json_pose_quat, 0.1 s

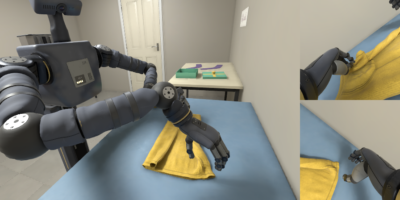R 682 -156 95, 3 0 -100, 100 0 3, 56, tips 15 12 124, 21 82 126, 4 82 126, -13 82 122, -28 85 109. L 569 152 58, 50 0 -86, -86 0 -50, 0, tips 19 -55 119, 28 -60 126, 4 -48 122, -13 -50 122, -28 -52 109. Base. Camera 690 -525 432, -38 84 -38, 92 38 -8
{"right": {"position": [0.682, -0.156, 0.095], "rotation": [0.012, 0.708, 0.706, 0.012], "gripper": 0.056, "thumb": [0.015, 0.012, 0.124], "index": [0.021, 0.082, 0.126], "middle": [0.004, 0.082, 0.126], "ring": [-0.013, 0.082, 0.122], "little": [-0.028, 0.085, 0.109]}, "left": {"position": [0.569, 0.152, 0.058], "rotation": [0.186, -0.682, 0.683, -0.183], "gripper": 0.000, "thumb": [0.019, -0.055, 0.119], "index": [0.028, -0.060, 0.126], "middle": [0.004, -0.048, 0.122], "ring": [-0.013, -0.050, 0.122], "little": [-0.028, -0.052, 0.109]}, "base": [0.000, 0.000, 0.000]}

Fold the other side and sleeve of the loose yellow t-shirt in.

{"right": {"thumb": [0.014, 0.011, 0.124], "index": [0.022, 0.083, 0.126], "ring": [-0.013, 0.083, 0.122], "little": [-0.027, 0.085, 0.110]}, "left": {"position": [0.564, 0.152, 0.050], "rotation": [0.194, -0.680, 0.681, -0.192], "thumb": [0.020, -0.074, 0.105], "index": [0.020, -0.037, 0.116], "middle": [0.005, -0.046, 0.121]}}
